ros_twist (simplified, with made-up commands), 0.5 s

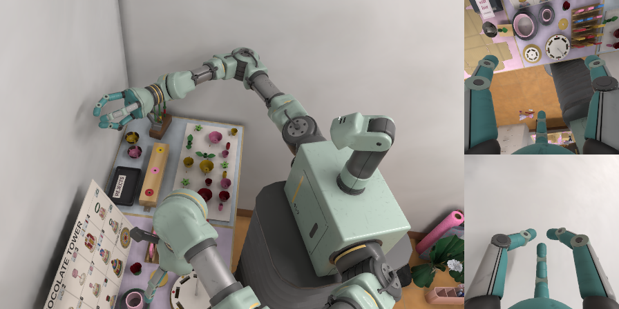R 578 -348 483, 86 50 8, 2 -19 98, 21, tips 0 -19 147, 16 9 147, -16 9 147. L 446 99 459, 0 0 -100, 0 -100 0, 142, tips 0 82 147, 71 -41 147, -71 -41 147. Base. Camera 506 425 1291, -23 -58 -78, -96 24 11

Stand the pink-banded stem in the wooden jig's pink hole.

right_twist: {linear: {x: -0.039, y: -0.024, z: -0.036}, angular: {x: -0.56, y: 0.39, z: 0.28}}
right_gripper: {position: 0.020}
right_thumb: {thumb_x: 0.000, thumb_y: 0.000, thumb_z: 0.000}
right_index: {index_x: 0.000, index_y: 0.000, index_z: 0.000}
right_middle: {middle_x: 0.000, middle_y: 0.000, middle_z: 0.000}
left_twist: {linear: {x: 0.000, y: 0.000, z: 0.000}, angular: {x: 0.00, y: 0.00, z: 0.00}}
left_gripper: {position: 0.142}
left_thumb: {thumb_x: 0.000, thumb_y: 0.000, thumb_z: 0.000}
left_index: {index_x: 0.000, index_y: 0.000, index_z: 0.000}
left_middle: {middle_x: 0.000, middle_y: 0.000, middle_z: 0.000}
cmd_vel: {linear: {x: 0.000, y: 0.000}, angular: {z: 0.000}}
